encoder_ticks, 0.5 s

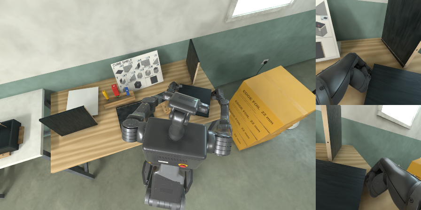R joints 33 20 -12 40 92 -21 -43, 655 -309 771, 44 42 -79, 90 -23 37, 0, tips 21 44 80, 17 48 124, 6 43 75, -10 40 66, -22 39 60. L joints 55 -1 -88 28 -6 -21 138, 680 3 770, 39 -52 -76, -87 -47 -13, 0, tips 21 -44 80, 19 -50 126, 6 -44 74, -10 -40 67, -22 -39 59. Torso joints 357. Base. Camera -281 24 2033, 50 10 -86, 16 -99 -2
2423,2274,1917,2508,3092,1814,1554,0,21,44,80,17,48,124,6,43,75,-10,40,66,-22,39,60,2679,2034,1043,2364,1978,1804,3613,0,21,-44,80,19,-50,126,6,-44,74,-10,-40,67,-22,-39,59,357,0,0,2048

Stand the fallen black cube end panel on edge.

2401,2314,1850,2613,2986,1827,1755,0,21,44,81,18,46,124,6,44,75,-10,40,66,-22,39,60,2697,2085,1042,2505,2036,1736,3562,0,21,-44,80,19,-34,119,6,-44,74,-9,-40,66,-22,-39,59,357,0,0,2048
